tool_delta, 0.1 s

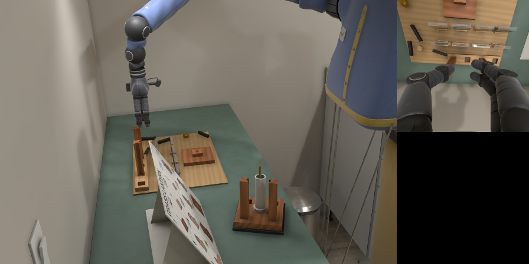R -255 632 1539, 0 100 0, 13 0 -99, 35, tips 0 -29 176, 15 28 178, -15 28 178. Base. Camera 850, -2 41 91, 100 6 0

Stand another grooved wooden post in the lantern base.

R472465510501500499500t500500500i500501500m500500500 B500500500
